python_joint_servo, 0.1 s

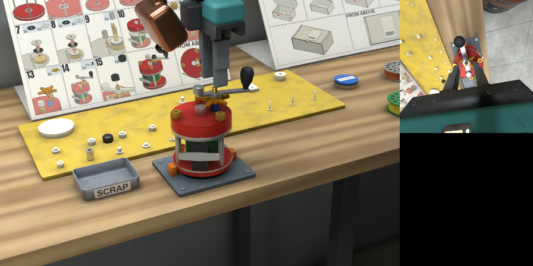R joints -28 -1 103 0 78 -43, 577 278 162, 0 0 -100, -95 33 0, 32. Base. Camera -62 898 515, 66 -60 -45, -69 -73 -3
arm.servo_j([-0.495, -0.014, 1.791, 0.000, 1.359, -0.745])
arm.gripper.move(0.032)
base.move(0.000, 0.000, 0.000)

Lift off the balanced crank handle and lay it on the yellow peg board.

arm.servo_j([-0.494, -0.009, 1.820, 0.000, 1.324, -0.745])
